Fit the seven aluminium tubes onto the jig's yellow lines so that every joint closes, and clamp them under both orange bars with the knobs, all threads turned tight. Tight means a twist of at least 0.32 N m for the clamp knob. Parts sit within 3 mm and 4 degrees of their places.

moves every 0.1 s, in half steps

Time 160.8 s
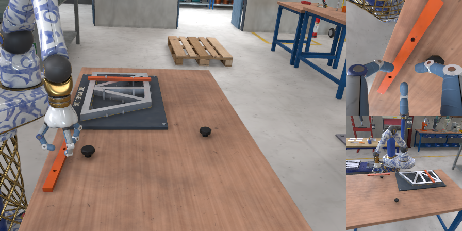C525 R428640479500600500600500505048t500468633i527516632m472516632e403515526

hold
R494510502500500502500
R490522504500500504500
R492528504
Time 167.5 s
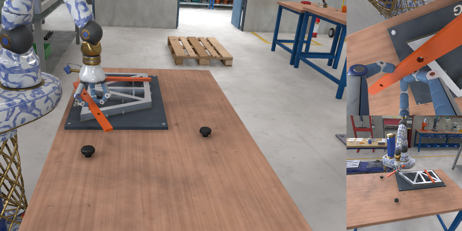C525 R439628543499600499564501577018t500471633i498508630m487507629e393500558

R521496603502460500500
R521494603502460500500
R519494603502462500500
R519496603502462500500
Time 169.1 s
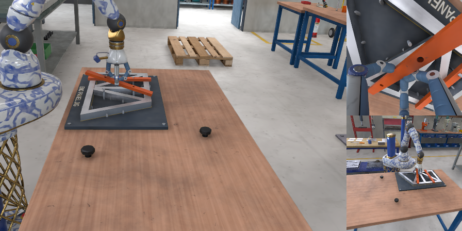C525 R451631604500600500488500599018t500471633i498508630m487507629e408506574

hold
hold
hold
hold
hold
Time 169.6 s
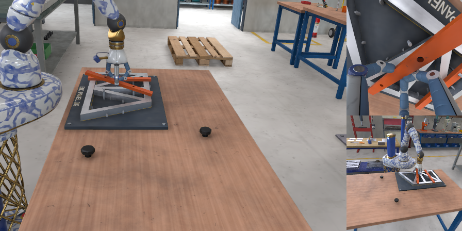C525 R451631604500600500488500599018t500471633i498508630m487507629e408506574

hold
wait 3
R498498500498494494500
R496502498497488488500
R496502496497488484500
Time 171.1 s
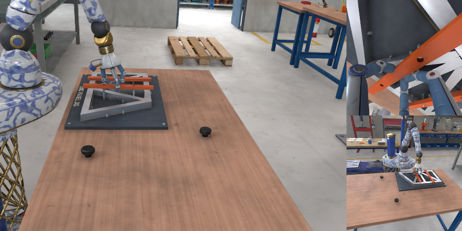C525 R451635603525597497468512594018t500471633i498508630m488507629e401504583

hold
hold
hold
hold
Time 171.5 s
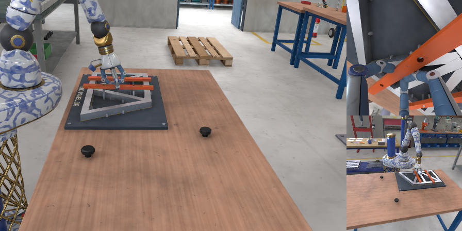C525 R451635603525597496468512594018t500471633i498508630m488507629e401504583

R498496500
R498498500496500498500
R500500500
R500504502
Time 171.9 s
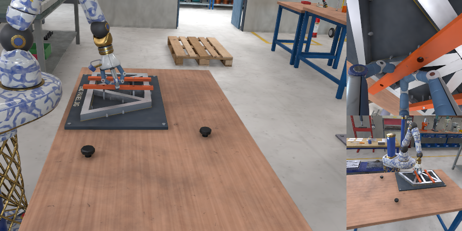C525 R451636603525597494468514594018t500471633i498508630m488507629e401504585

R498506500
R498506500
R498504500
R500504500
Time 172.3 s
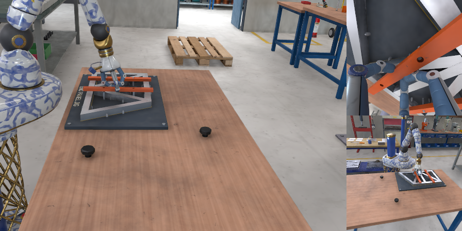C525 R451638603525597494467514594018t500471633i498508630m488507629e402505587

R498506500
R498506500
R500506500
R500504500
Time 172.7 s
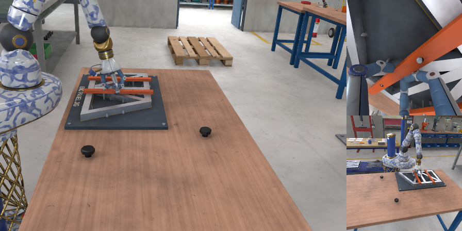C525 R451641603525597494468514594018t500471633i498508630m488507629e404507589

R500502498
hold
R498496500
hold
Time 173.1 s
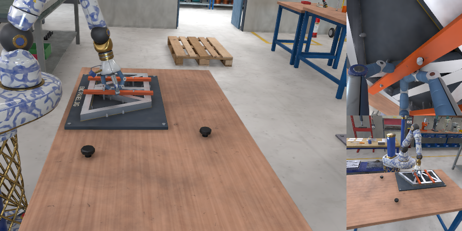C525 R451641603525597494468514594018t500471633i498508630m487507629e404507590

hold
hold
R500498498500500500500t500516490i487487484m514492489
R500496498500500502500t500505497i496496496m505497497
R502492496500500504500t500500501i501500500m500500501
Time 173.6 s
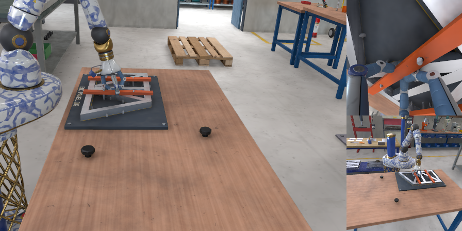C525 R451641603524597495468513594019t500471633i498508630m487507629e405507589

R502488496500500506500t500499502i501501500m499501500
R502486498500500508500t500500502i501500499m499501500
R502482498502498510500t500498503i501500498m498501499
R500480498502498508500
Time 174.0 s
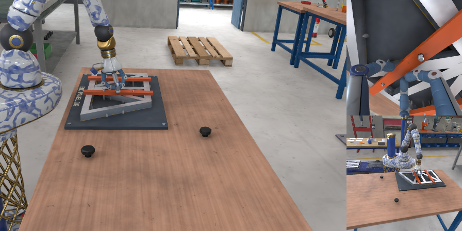C525 R451639602518598496466510594022t500469637i500509630m486508629e407506581

R500480498500500506500t500499500i507501501m494504502
R500488500500500504500t500499498i513501502m493504503
Rt500500497i518503503m494504503
R500500500t500500497i516504502m496502502
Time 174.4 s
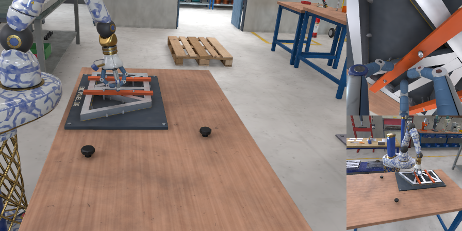C525 R451636602515599496466509594032t500467636i512510632m479512631e406505578

Rt500502497
R500498500t500499499i509504500m495503500
R500488500t500498501i507503500m495503500
R500476500t500499500
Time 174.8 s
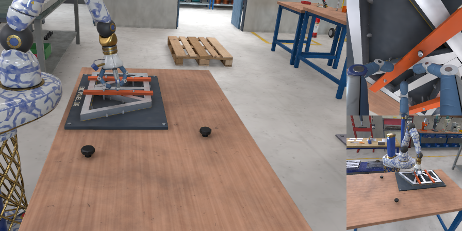C525 R451635602515599496466509594045t500467634i525515633m475515632e405505578

R500472500t500501499
R500474498
R500480500
R500488500
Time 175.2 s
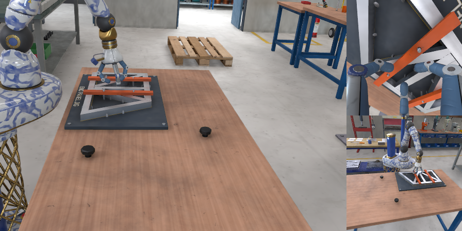C525 R451629602515599496466509594048t500468633i527516633m473516632e401503575

hold
R500498500
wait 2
Rm499500501
Rt500494505i506503505m494503506
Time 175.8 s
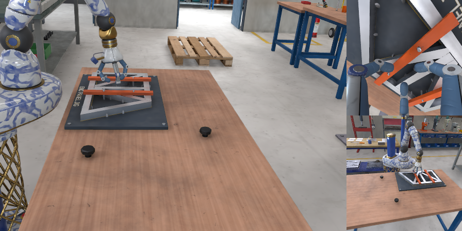C525 R451629602515599496466509594048t500468633i527516633m473516633e400502575

Rt500480513i519511513m481511513
Rt500467514i529517514m471517514
Rt500461507i532519508m468519508
Rt500472501i523513502m477514502
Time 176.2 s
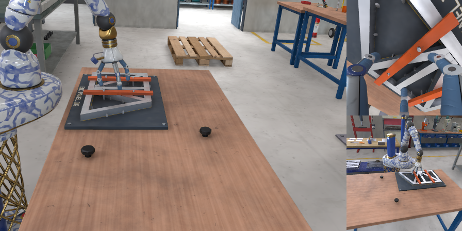C525 R451629602515599496466509594126t500428649i561535648m438535648e400502575

Rt500484498i515508499m486508499
Rm494504499
Rt500497499
Rt500499500
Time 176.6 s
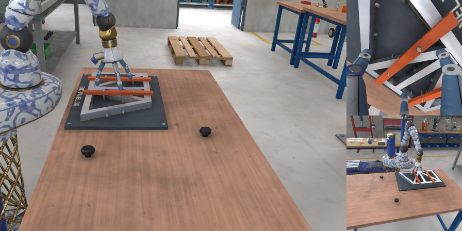C525 R451629602515599496466509594142t500418647i571541647m429541647e400502575

R500498498t500505500i498499500m502498500
R499496482500502500500t500513500i493496500m507495500
R498492462500506502500t500512500i490495500m510494500
R497494434498510504500t500509499i491495499m509495499
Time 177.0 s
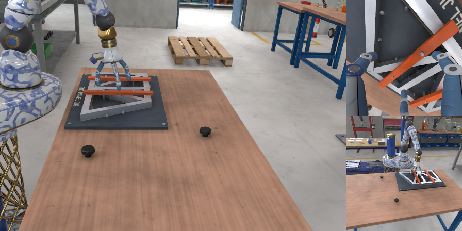C525 R450628596514599496469508595126t500431647i562536647m438536647e399502573

R498498412498514504500t500506500i492495499m509495499
R498500402498516504500t500504500i491495499m509495499
R497500396498516504500t500504500i490494500m510494500
R497498394500516504500t500505500i489494500m511494500
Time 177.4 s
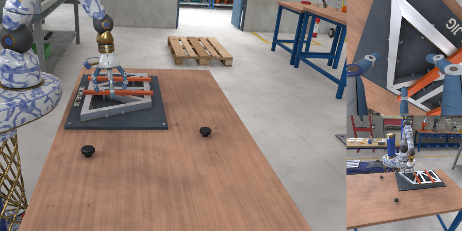C525 R449628573510599494480508598104t500437647i551529647m450529647e396500567

R497498396500514506500t500507500i489494500m511494500
R497500396500516506500t500508500i490494500m510494500
R497500394500516504500t500508500i490494500m511494500
R497500394500516504500t500508500i490494500m510494500
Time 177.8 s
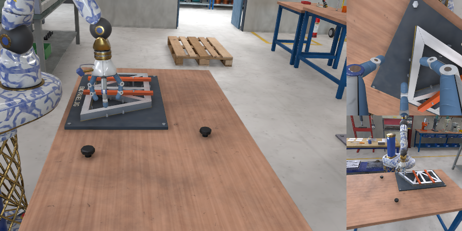C525 R448628550506600495491506599078t500447647i538522647m462522647e395500559

R497498394500516504500t500508500i496498500m504498500
R497498396500514504500t500509500i496498500m504498500
R495500396500516504500t500512500i497498500
R497500394500516502500t500503499i494497499m506497499
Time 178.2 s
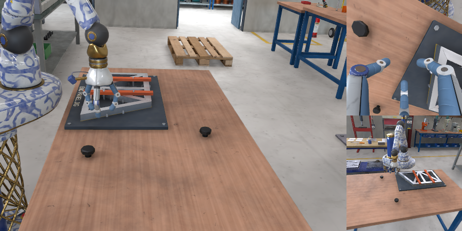C525 R447628527502600496503504600062t500459647i533519647m467519647e396502550

R497500396502516502500t500514496i479488493m520488493
R497500396502516502500t500504500i499500500m499500500e506518446
R498500398502514502500t500510499i492495498m507496498
R496504404502514502500t500497502i510505503m490506503
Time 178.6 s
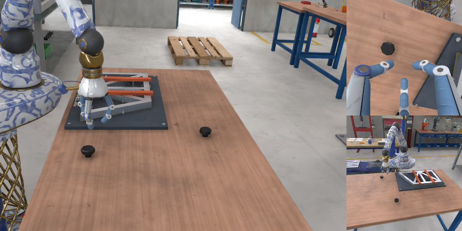C525 R446628506500600499513501599045t500466645i525514645m475514645e398507538

R498510418502512500500
R499520440500508500500
R498526458500506500500
R499524478
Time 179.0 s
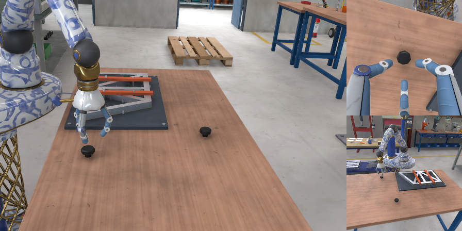C525 R445633491500600501521500598057t500463647i532518647m468518647e400512529

R500518492i501501500
R500510498
hold
hold
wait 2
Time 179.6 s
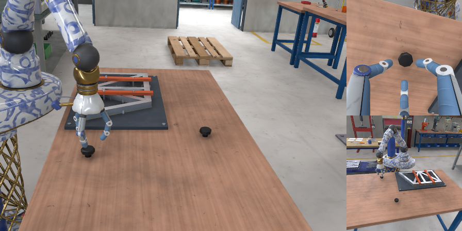C525 R445634491500600500521500598058t500463647i532519647m468518647e401513527

R494516502500502500500
R488532503
R490536500500502500500
R494536502
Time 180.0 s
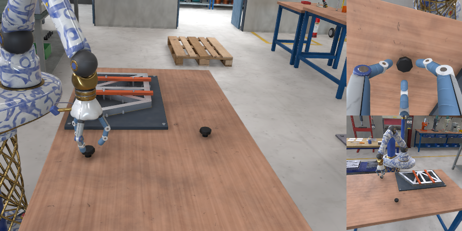C525 R443640491500600500522500598058t500463647i532519647m468518647e403515525

R500530502
R500520500
R500510500
hold
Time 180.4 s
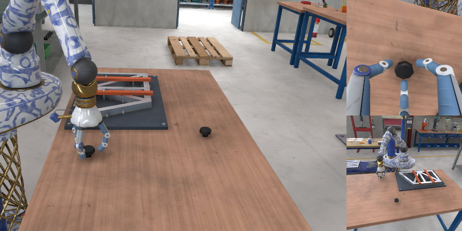C525 R443645491500600500522500598058t500463647i532519647m468519647e405518523

hold
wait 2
Rt500505500i496498500m504498500
hold
Rt500505500i496498500m504498500
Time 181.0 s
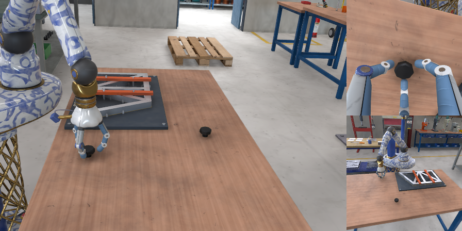C525 R443645491500600500522500598052t500467647i530517647m471517647e405518523

Rt500505500i496498500m504497500
Rt500505500i496498500m504497500
Rt500505500i496497500m504497500
Rt500505500i496497500m504498500
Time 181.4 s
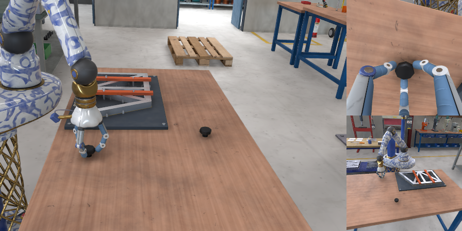C525 R443645491500600500522500598041t500473647i525515647m475514647e405518523

Rt500501500i500499500m504498500
Rt500512495i484491493m516491493
Rt500525487i469482481m530483481
Rt500534479i459477469m539477469
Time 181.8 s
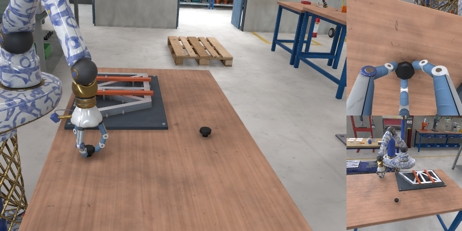C525 R443645491500600500522500598037t500475646i524514646m478513646e405518523

Rt500533481m538478471
R500488500i460477470
R500468500t500531482
R500450502
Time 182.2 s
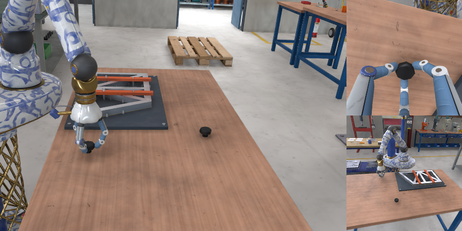C525 R443640491500600500522500598036t500476645i524514646m478513646e404516525

R500436506500498500500
R499436520500490500500
R496444544500478500500
R495462568500466502500
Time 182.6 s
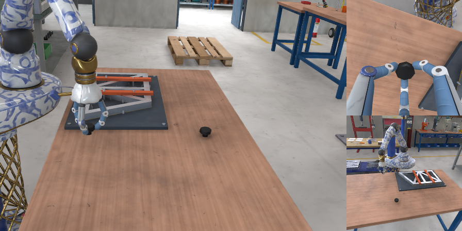C525 R443629496500600500514500599036t500476645i524514646m478513646e397509533

R494484588500456502500
R492498600502450500500
R488500603502448500500
R489500605502448500500
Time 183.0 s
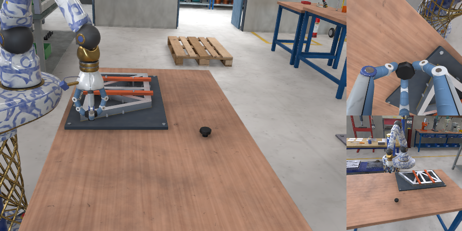C525 R441626520500600499472501596036t500476645i524514646m478513646e393503543

R491500605502448502500
R492500602500450502500
R492500602500450500500
R491500607502448500500
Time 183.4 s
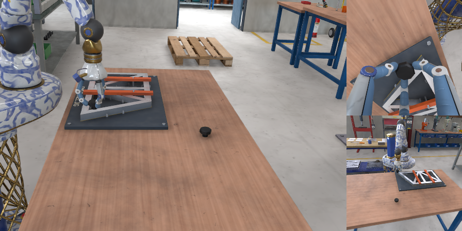C525 R440627543500600499437501578036t500476645i524514646m478513646e390500552

R491500605502448500500
R492500602502448500500
R491500605502448502500
R491500605502448502500
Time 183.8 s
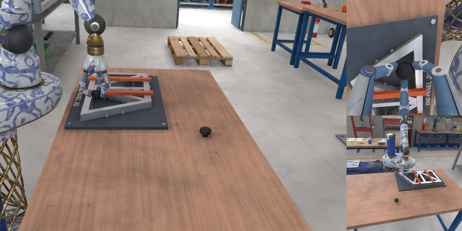C525 R438626564500600499414501551036t500476645i524514646m478513646e390499559

R491500605504450500500
R492500602504450500500
R493500604502448500500
R493500606502448500500
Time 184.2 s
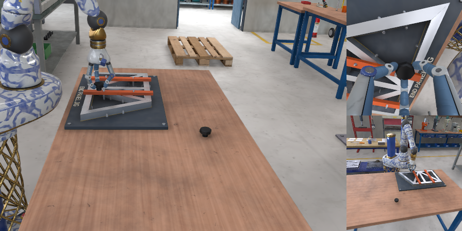C525 R436626590500600499400500509036t500476645i524514646m478513646e392499564

R493502604502450502500
R493500604502450502500
R493500604502450500500e547520518
R491500605502448500500e549524522
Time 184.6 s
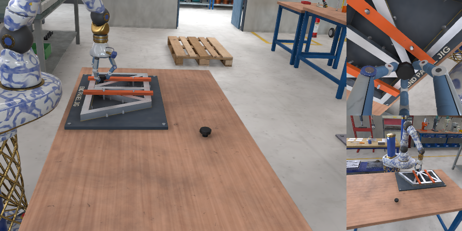C525 R434627613500600499405500470036t500476645i524514646m478513646e402503568

R492500602502448500500
R492500598502452500500
R492500588502458500500
R493500574502464500500
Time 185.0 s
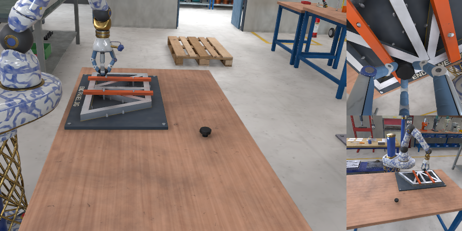C525 R433627634500600499421499438036t500476645i524514646m478513646e412509576

R495500558502470500500
R496504540502478500500
R497506524502488500500
R499506512502494500500
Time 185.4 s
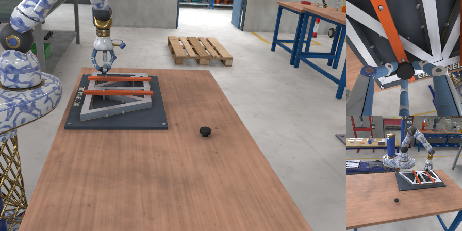C525 R432628642500600500431500428036t500476645i524514646m478513646e417513581

R500502504
hold
hold
hold
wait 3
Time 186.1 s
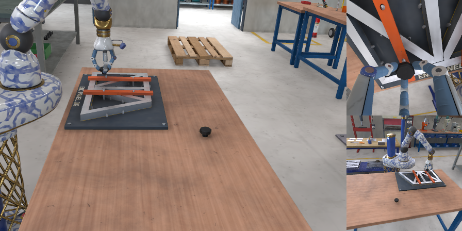C525 R432628642500600500431500427036t500476645i524514646m478513646e417513581

R506502500498500502500
R512504501
R512504503
R506502502
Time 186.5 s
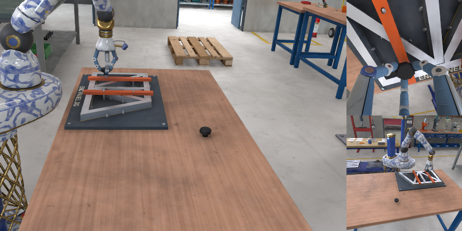C525 R434629642499600499431499427036t500476645i524514646m478513646e419514582

R502500500
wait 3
Rt501530483i460476469m538479471
hold
hold
